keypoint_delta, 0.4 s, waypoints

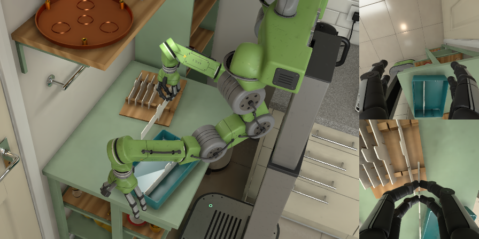R 55 1383 1493, 2 100 0, 91 -2 -41, 0, tips 18 -6 145, 18 6 146, -18 6 146, -18 -6 145. L -88 1297 883, 0 100 1, -80 0 60, 126, tips 18 74 147, 18 -74 147, -18 -74 147, -18 74 147. Base. Camera 2269, 5 71 70, 100 -8 0

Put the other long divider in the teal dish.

R502501336502500500500500495t500527481i500460469m500460469r500538471 L500500500
